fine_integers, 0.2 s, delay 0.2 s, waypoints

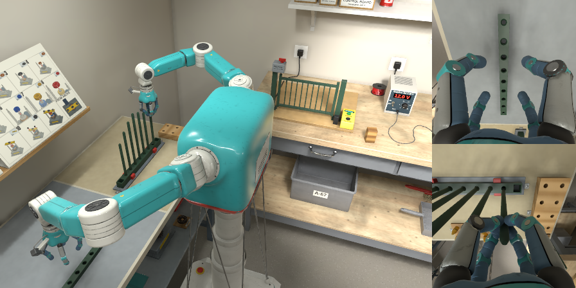R 484 -250 221, 1 0 -100, -71 -70 0, 6, tips 0 -9 122, 10 0 123, 0 10 123, -9 0 123. L 395 506 149, -1 0 -100, 69 72 -1, 68, tips 0 41 123, 41 0 123, 0 -41 123, -41 0 123. Base. Camera -338 1038 1132, 29 -75 -59, -94 -35 -1
48411,-25026,22064,-28964,12118,-92,584,0,-942,12214,962,0,12316,0,982,12252,-945,0,12279,39491,50596,14868,-11720,-29101,72,6791,0,4062,12349,4051,0,12282,0,-4068,12281,-4050,0,12282,0,0,0

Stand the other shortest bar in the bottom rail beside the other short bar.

48885,-25089,21872,-28930,12120,-159,0,0,614,11196,-1658,0,10430,0,-1407,10555,1526,0,10501,39465,50603,14898,-11848,-29026,87,6821,0,4069,12286,4086,0,12286,0,-4103,12285,-4086,0,12286,47,0,0
